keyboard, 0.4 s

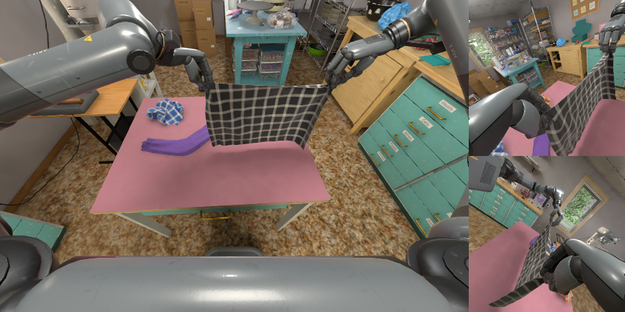R 311 260 459, -23 97 1, -97 -23 7, 0, tips 13 46 120, 24 52 123, 6 57 124, -13 51 121. L -82 263 440, 34 94 -5, -37 8 -92, 0, tips 15 -47 120, 24 -54 125, 6 -56 125, -13 -50 121. Base. Head 0 54. Camera 700, 0 81 58, 100 0 0

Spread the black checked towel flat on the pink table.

R> d9 r3 s46 q2 l2 L> d7 r2 s46 k8 e7 l3
